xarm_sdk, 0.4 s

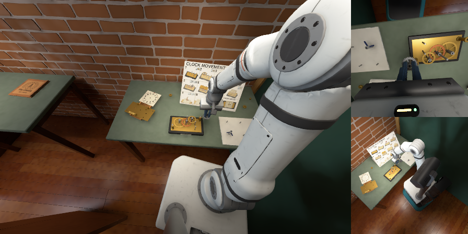R 418 95 144, 0 -1 -100, -18 98 -1, 12. Base. Camera -9 169 708, 53 15 -83, 27 -96 0
arm.set_servo_cartesian([417.6, 95.0, 144.2, -179.3, 0.0, -169.5])
arm.set_gripper_position(90)
base.move(0.0, 0.0, 0.0)

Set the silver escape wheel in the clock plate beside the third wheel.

arm.set_servo_cartesian([400.1, 148.6, 130.0, -179.8, -0.1, -169.5])
arm.set_gripper_position(0)
